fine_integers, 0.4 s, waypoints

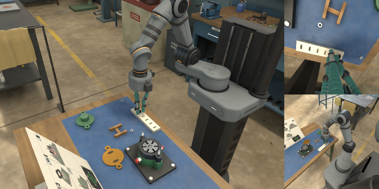R 411 -118 897, 0 1 -100, 88 -47 0, 20. Base. Camera 863 566 1580, -46 -67 -59, -83 55 2
41054,-11814,89701,-26904,-16126,-99,1980,0,0,0

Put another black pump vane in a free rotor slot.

41013,-11839,89746,-26909,-16129,-108,0,6,61,0
